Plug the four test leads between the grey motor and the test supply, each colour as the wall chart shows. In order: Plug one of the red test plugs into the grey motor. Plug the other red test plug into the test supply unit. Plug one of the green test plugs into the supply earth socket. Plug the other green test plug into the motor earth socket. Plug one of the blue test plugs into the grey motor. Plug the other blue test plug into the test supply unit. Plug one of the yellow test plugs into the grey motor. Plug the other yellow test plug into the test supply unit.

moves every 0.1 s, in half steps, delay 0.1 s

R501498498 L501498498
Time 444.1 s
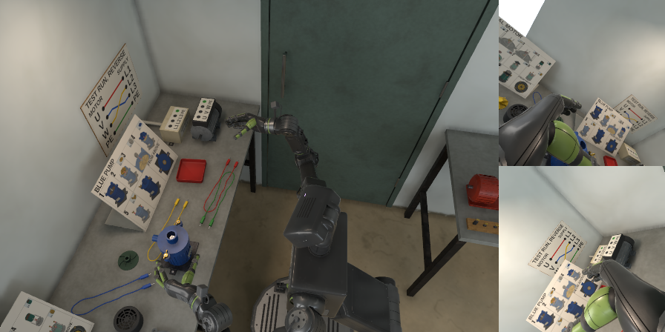C553 R475767499408517464467519592096t515488623i521606624m504606625r487607622l472604602e552825505 L438767366486522597599494516096t515512623i521394624m504394625r487393622l472396602e476815275

L504510502498504499500
L511528505495512497500
L518548508490520493500
L525566514484526491500
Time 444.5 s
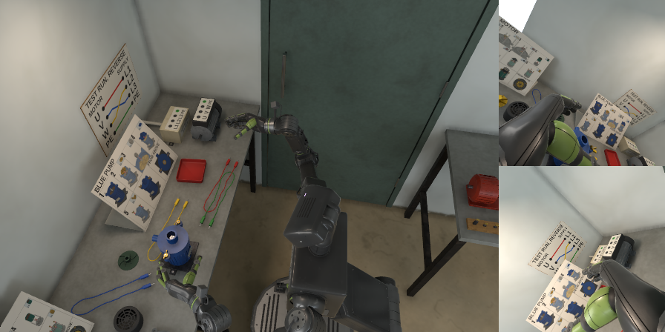C553 R475767499408517464467519592096t515488623i521606624m504606625r487607622l472604602e552825505 L441774367495526596599492508096t515512623i521394624m504394625r487393622l472396602e479817273

L529578513482530492500
L532584512482532492500
L534586511482530492500
L533588509482528492500
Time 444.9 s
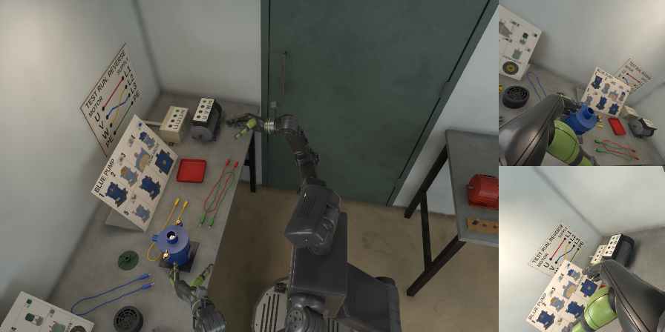C553 R475767499408517464467519592096t515488623i521606624m504606625r487607622l472604602e552825505 L448793370518538590598485486096t515512623i521394624m504394625r487393622l472396602e485823270

L535590505483528494500
L536590503483528494500
L535592501482526496500
L534592498484524497500
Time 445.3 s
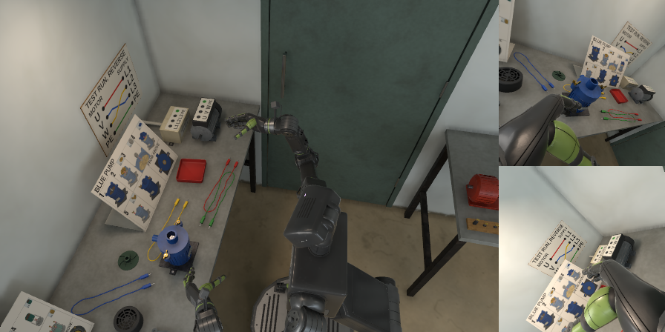C553 R475767499408517464467519592096t515488623i521606624m504606625r487607622l472604602e552825505 L457813371538548579592478469096t515512623i521394624m504394625r487393622l472396602e492828268

L537590497483522499500
L537590497483522499500
L536592494485520500500
L534592494486518502500
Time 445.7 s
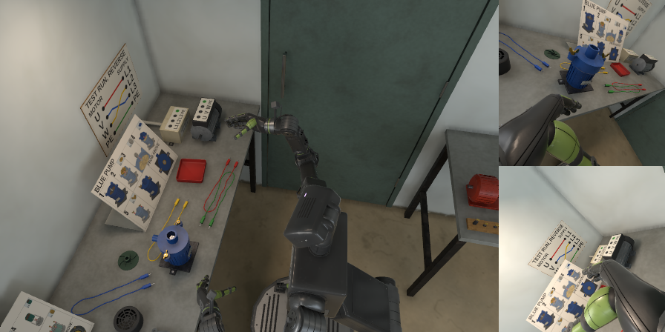C553 R475767499408517464467519592096t515488623i521606624m504606625r487607622l472604602e552825505 L466834369551556565586473457096t515512623i521394624m504394625r487393622l472396602e498831266

L534592494486518502500
L532592493486518502500
L533592491487516505500
L533592491486514507500
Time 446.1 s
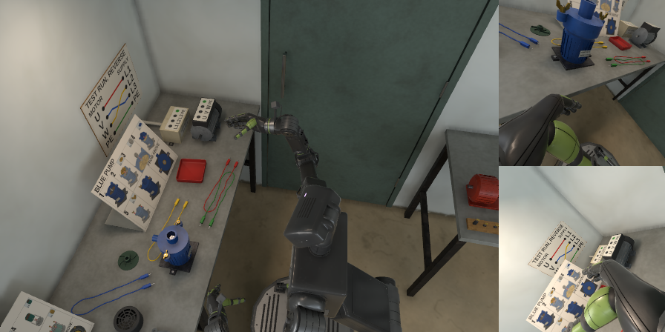C553 R475767499408517464467519592096t515488623i521606624m504606625r487607622l472604602e552825505 L474855368557564552580470448096t515512623i521394624m504394625r487393622l472396602e504835265

L532592493486514507500
L532592493488514508500
L530594492489512510500
L529594494488510512500
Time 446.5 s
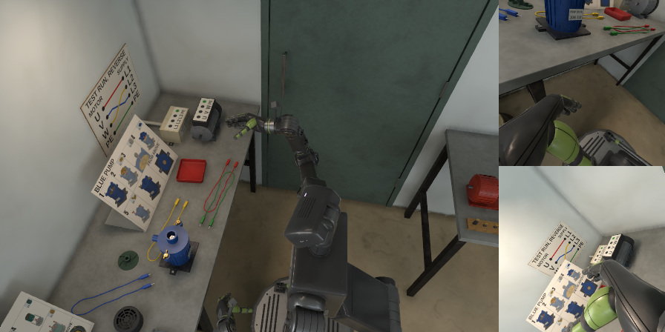C553 R475767499408517464467519592096t515488623i521606624m504606625r487607622l472604602e552825505 L481877365558572539576470443096t515512623i521394624m504394625r487393622l472396602e510839266

L528594497490510513500
L525596498491510516500
L524596500491508516500
L523596502490506517500
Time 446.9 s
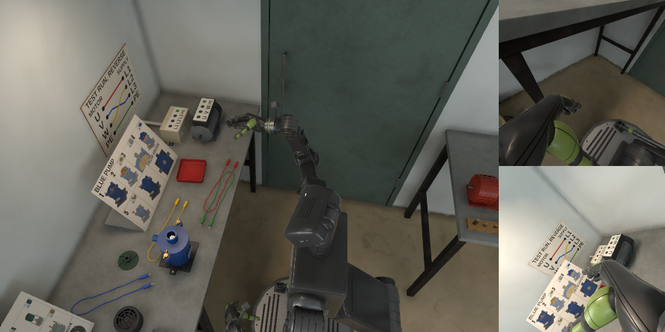C553 R475767499408517464467519592096t515488623i521606624m504606625r487607622l472604602e552825505 L487898365552580529575473439096t515512623i521394624m504394625r487393622l472396602e516844269

L520598505493506521500
L517598510494506523500
L513596515493504525500
L508596521494502528500
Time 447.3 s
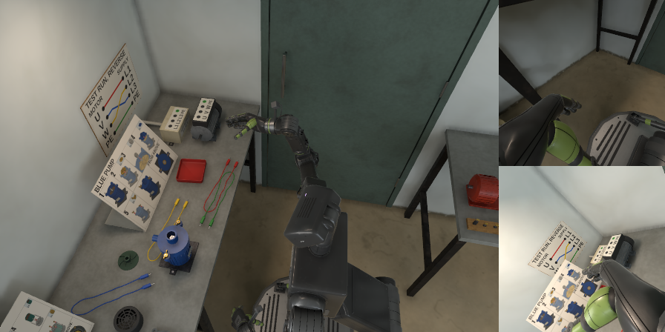C553 R475767499408517464467519592096t515488623i521606624m504606625r487607622l472604602e552825505 L491921367539589522576483437096t515512623i521394624m504394625r487393622l472396602e524852275

L505588527496500529500
L501572527498500528500
L498554523499500522500
L496540518499500517500
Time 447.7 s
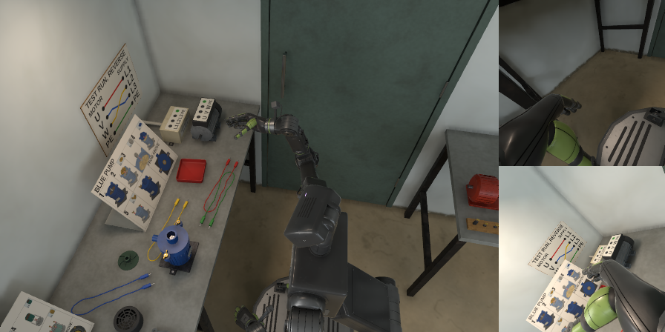C553 R475767499408517464467519592096t515488623i521606624m504606625r487607622l472604602e552825505 L491937373521596520577496437096t515512623i521394624m504394625r487393622l472396602e532860286

L497524512499498511500
hold
hold
hold
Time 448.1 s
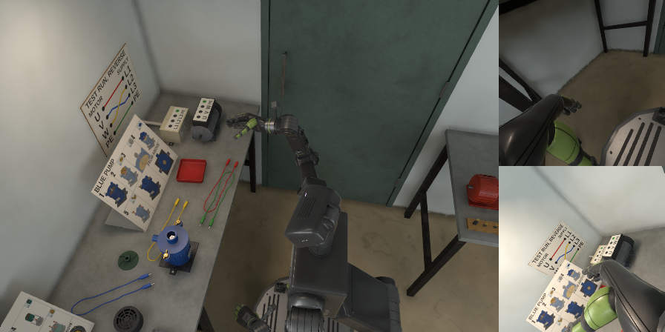C553 R475767499408517464467519592096t515488623i521606624m504606625r487607622l472604602e552825505 L490940375516597520578500437096t515512623i521394624m504394625r487393622l472396602e535862289

hold
hold
L498498499
hold
L496500498
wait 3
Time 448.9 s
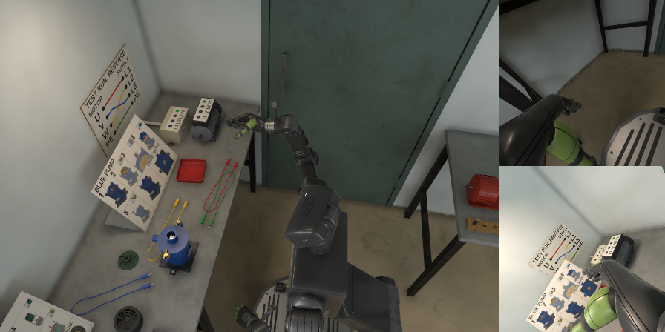C553 R475767499408517464467519592096t515488623i521606624m504606625r487607622l472604602e552825505 L490940375516597520578500437096t515512623i521394624m504394625r487393622l472396602e535862289

B501498495
B503495487
B505492477
B506490469
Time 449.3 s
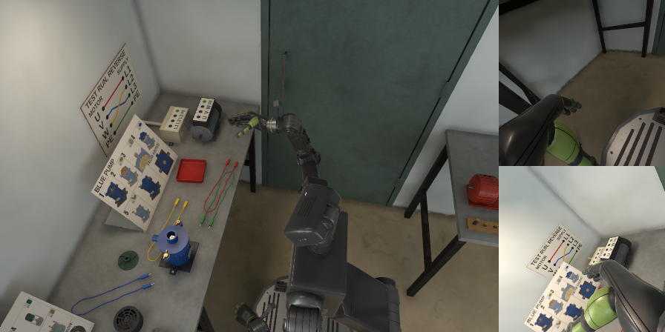C553 R479767503407517467470519594096t515488623i521606624m504606625r487607622l472604602e556825507 L489941379517597520575500434096t515512623i521394624m504394625r487393622l472396602e531862292

B508487461
B509484453
B510481446
B511479440
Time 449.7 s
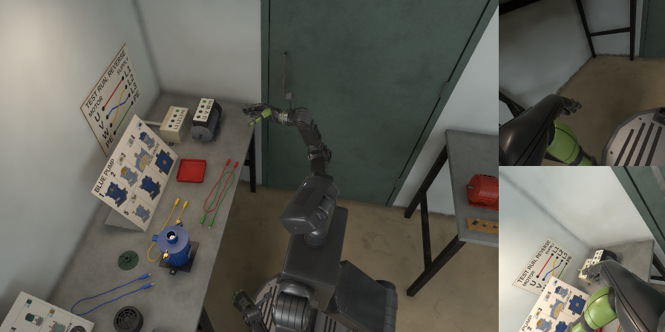C553 R495767520403517481484519597096t515488623i521606624m504606625r487607622l472604602e572825513 L487941395520597517565500424096t515512623i521394624m504394625r487393622l472396602e516862303

B513477435
B514475430
B514474425
B514473423
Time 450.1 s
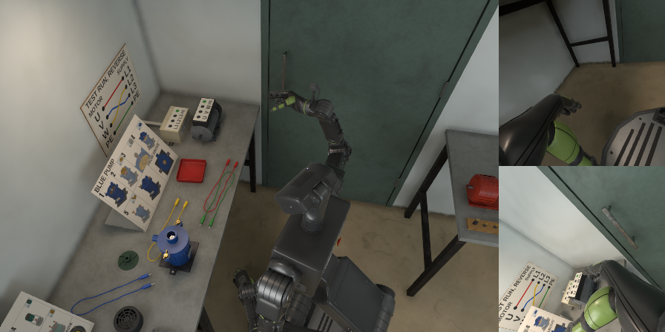C553 R522767541401517502505519598096t515488623i521606624m504606625r487607622l472604602e596825517 L489941420523597512548500412096t515512623i521394624m504394625r487393622l472396602e498862324

B515472421
B515471419
B515471419
L500498500 B515472420
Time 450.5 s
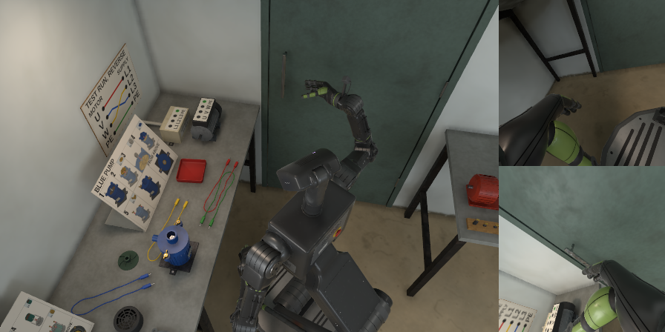C553 R560767557405517526529519594096t515488623i521606624m504606625r487607622l472604602e625825515 L497941448525597506525500403096t515512623i521394624m504394625r487393622l472396602e482862353

B514473422
B514474425
B513475430
B512477434
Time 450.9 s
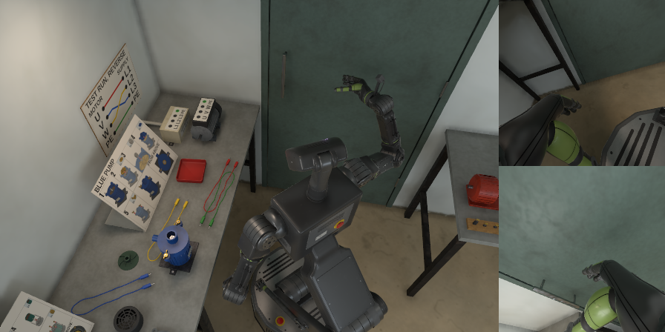C553 R597767562413517547549519585096t515488623i521606624m504606625r487607622l472604602e651825507 L511940471526597500502500400096t515512623i521394624m504394625r487393622l472396602e475862382

B511479439
B511481446
B510483453
B508486460
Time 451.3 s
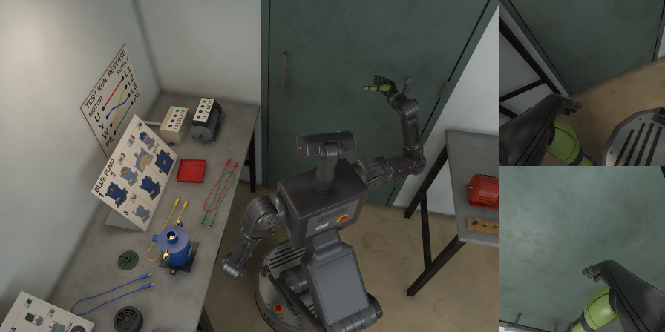C553 R625767561422517561563519575096t515488623i521606624m504606625r487607622l472604602e669825498 L525940486526597496485500401096t515512623i521394624m504394625r487393622l472396602e474862404

B506490469
B504493478
B503495486
hold
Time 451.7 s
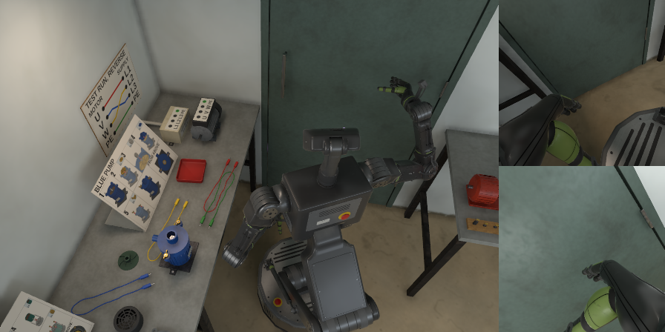C553 R637767559427517566569519570096t515488623i521606624m504606625r487607622l472604602e676824492 L531940491525597494478500403096t515512623i521394624m504394625r487393622l472396602e474862414

hold
hold
hold
hold
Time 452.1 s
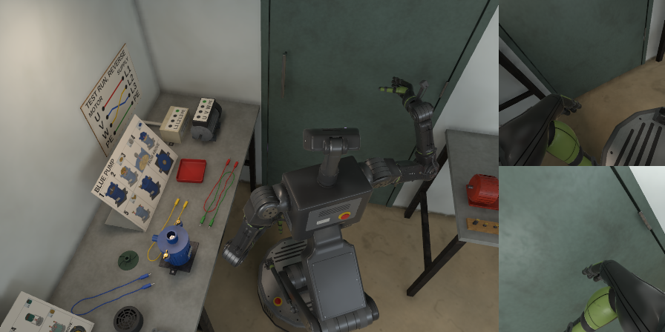C553 R637767559427517567569519570096t515488623i521606624m504606625r487607622l472604602e676825492 L531940491525597494478500403096t515512623i521394624m504394625r487393622l472396602e474862414

hold
Lm500501500
Li498500500m500515500r500508501l500501501
Li496500500m500547485r500538496l502520507
Li495500500m501554465r502563471l505552498
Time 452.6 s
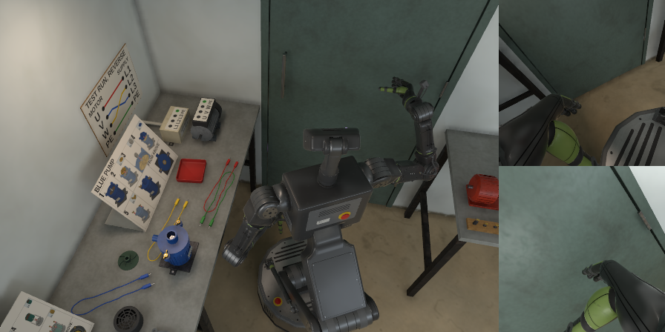C553 R637767559427517567569519570096t515488623i521606624m504606625r487607622l472604602e676825492 L531940491525597494478500403092t515512623i519394624m504416623r487408623l472401605e474862414

Lm502540454r502552450l507562471
Li498500500m502516466r502524452l505539452
Lr501504474l502512464
Lm501501494l500499484
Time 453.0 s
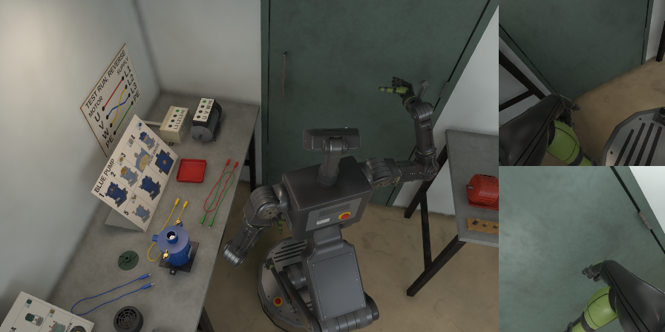C553 R637767559427517567569519570096t515488623i521606624m504606625r487607622l472604602e676825492 L531940491525597494478500403072t515512623i515395624m506456576r490460569l479462565e474862414

Lm500501498
L497490501500496500500t500489501i500511501r500500499l500500497
L493474501501488503500
L488454501500480504500t500487500i500513499
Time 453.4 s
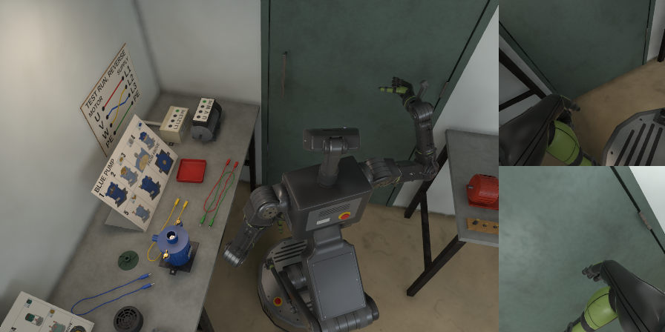C553 R637767559427517567569519570096t515488623i521606624m504606625r487607622l472604602e676825492 L531938492525597495482500402058t515503624i515404625m506457574r490460566l478461560e476862411

L483436503500472509500t500490496i500513488
L476422509500466509500t500488490i500515483
L469414514501466507500t501488484i501511486
L465412519501466507500t501490486i501510493
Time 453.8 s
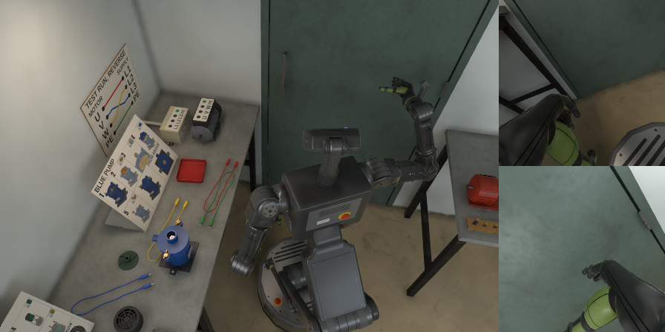C553 R637767559427517567569519570096t515488623i521606624m504606625r487607622l472604602e676825492 L526921494520598501505500400033t516488615i516423609m506457574r490460566l478461560e484861401

L463410523501468507500t501489492i501510499
L461412526502470505500t501490497i501505500
L460414530502472505500t501489499i501505500
L461414533503474503500t500499500e521516530
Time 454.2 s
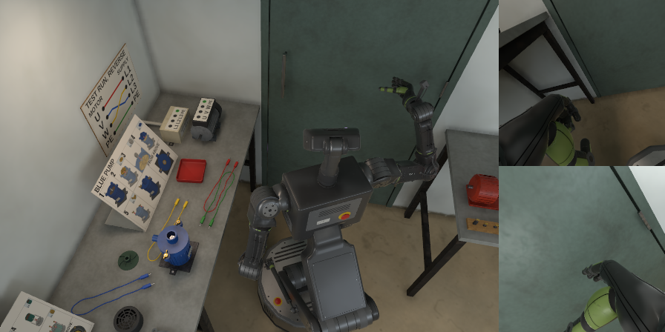C553 R637767559427517567569519570096t515488623i521606624m504606625r487607622l472604602e676825492 L518902499515599507528502404016t517475606i517431608m506457574r490460566l478461560e492863400

L459414532503474503500t499497498i501508496m500500498r500499498l501499498e519518540
L456416533503476503500t500501500i500502500m500499500r500499500l501500500e520522551
L457418535504476502500t501498500m500500501e513522563
L455420536504476500500t500498500i500502501m500500501e486518577
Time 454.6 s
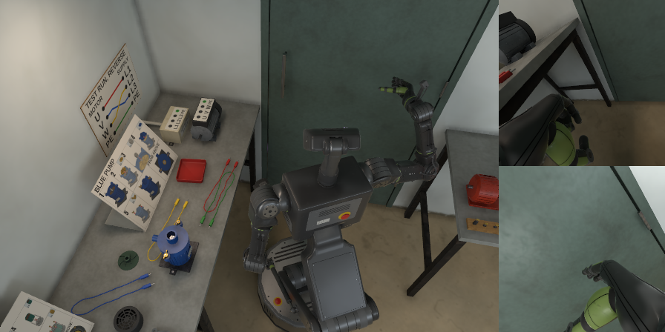C553 R637767559427517567569519570096t515488623i521606624m504606625r487607622l472604602e676825492 L508883507511599512546506411012t517473606i518435607m506456574r490459566l479461559e496867411

L452420537504478500500t501490497i502510496m500500497r500500497l500500498e480514586
L451422539504478500500t500498499i500502499m500500499r500501500l500499500e475506592
L451422539504478500500t500501501i499496501m500500501r500500501l500500501e468498598
L449424538506478501500l500500501e476496595
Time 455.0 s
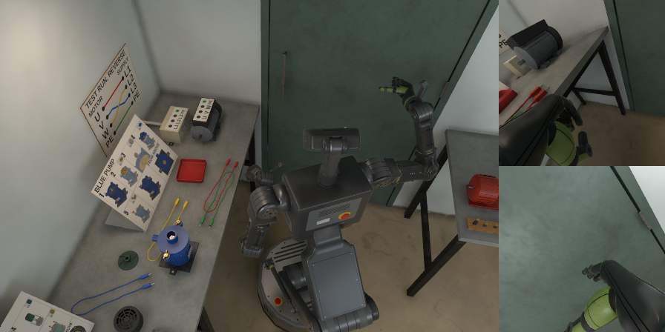C553 R637767559427517567569519570096t515488623i521606624m504606625r487607622l472604602e676825492 L498866515509598518560509421006t518469605i518438606m506457573r490460566l479461559e490869431

L448426540507478499500e470488594
L446428541508478497500e461478590
L439430540509478495500e469474582
L438436540511478494500
